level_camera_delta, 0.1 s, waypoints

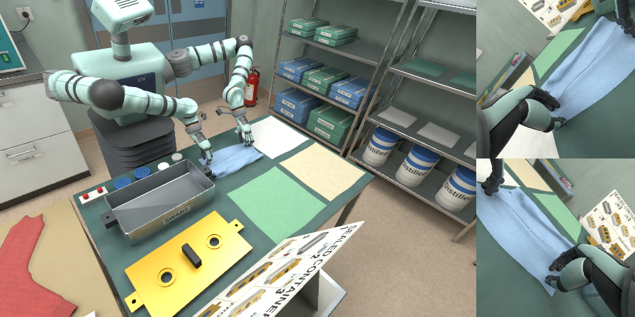R -91 661 769, 0 100 0, 64 -1 -77, 15, tips 13 33 104, 18 54 105, 4 66 105. L 63 661 891, 0 100 0, -64 0 77, 23, tips 13 -33 105, 18 -66 106, 3 -70 105. Base. Camera 1517, 4 65 76, 100 -6 0

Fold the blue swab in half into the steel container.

R500502500500500500493t500504501i500491500m500501500 L500501500500500500494t500493500i500500500m500500500 B500501500
